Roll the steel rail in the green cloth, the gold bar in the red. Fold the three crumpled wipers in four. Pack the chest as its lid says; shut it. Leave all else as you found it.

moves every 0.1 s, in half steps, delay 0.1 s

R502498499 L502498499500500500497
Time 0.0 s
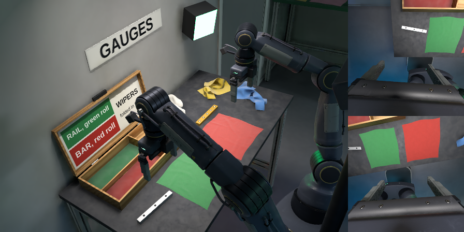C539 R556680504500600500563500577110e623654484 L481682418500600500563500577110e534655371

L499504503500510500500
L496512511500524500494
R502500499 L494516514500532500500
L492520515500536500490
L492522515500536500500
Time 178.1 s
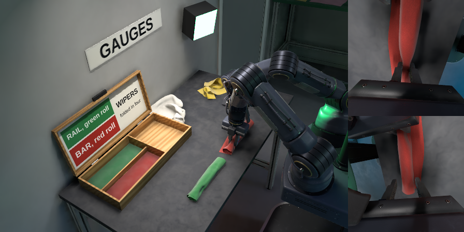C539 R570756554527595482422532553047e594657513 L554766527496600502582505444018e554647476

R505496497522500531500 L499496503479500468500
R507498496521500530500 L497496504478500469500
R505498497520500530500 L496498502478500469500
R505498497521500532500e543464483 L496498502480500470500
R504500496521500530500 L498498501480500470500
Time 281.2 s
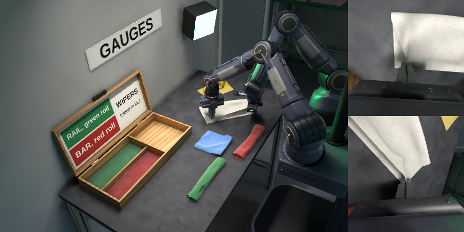C539 R589764588513587548527450582002e612643576 L535765577500600500599500517002e587659542

R502502499503516496500 L498502492501494502500
R503502501503516496500 L499502494
R503502501504516498500 L499502494500496500500
R503502501504514498500 L499502494498496501500
R502500499504510498500 L499502494498496501500
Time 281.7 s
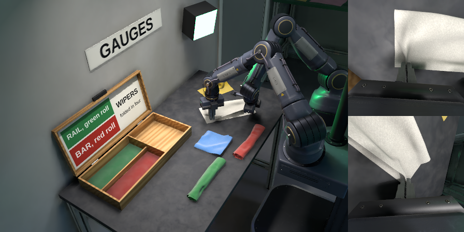C539 R589765588522585548537447576002e609646576 L535766576500600500598500521002e586659542

hold
R503500501502504499500
L498498496501500502500
hold
L499498498
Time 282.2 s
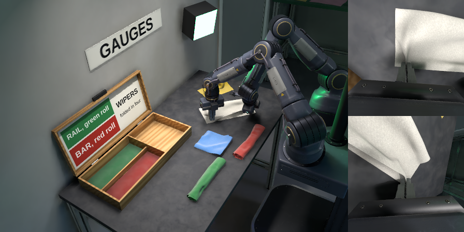C539 R588765588525584548540445573002e608647575 L535766575500600500597500523002e586659542

hold
L499502498
R504500498 L500504496
R504502498 L501508493
R504504498 L501508493
R504502498 L499508494
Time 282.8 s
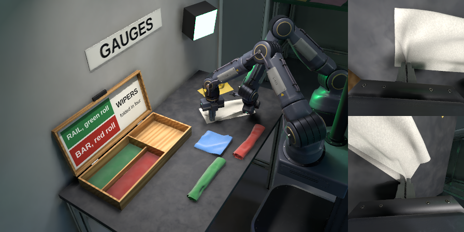C539 R589766588525584548540445573002e607648575 L535767574500600500597500523002e586659542

R504502498 L499506494
hold
hold
hold
R504498500499500498512
hold
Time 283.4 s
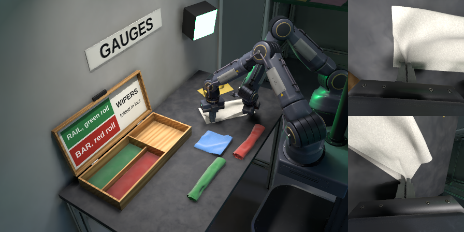C539 R589766587525584548540445573002e607648575 L535769574500600500597500523002e586659542

hold
R503498501500502500500
hold
hold
R501498497
R503498496
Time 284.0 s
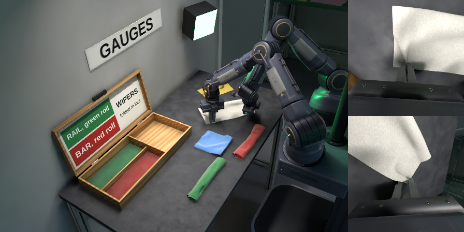C539 R589766588526584548540445573014e607648575 L535769574500600500597500523002e586659542

R506498495
R513496494500500500503
R518494491
R522492487
R524488486
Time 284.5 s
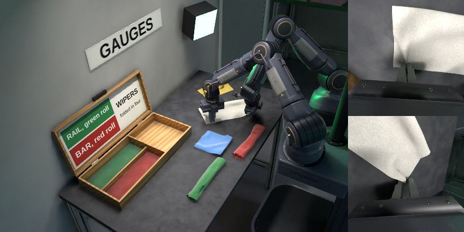C539 R592766586526584548540445573015e608647575 L535769574500600500597500523002e586659542

R526482485
R525472487495500503500
R521464489485500510500
R516466492483500511500
R509480496489500505500
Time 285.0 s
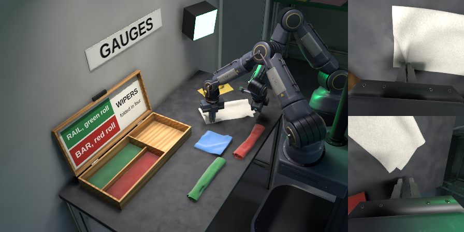C539 R598759583522588542543453577017e616640576 L535769574500600500597500523002e586659542

hold
hold
hold
L501500497500500500510
hold
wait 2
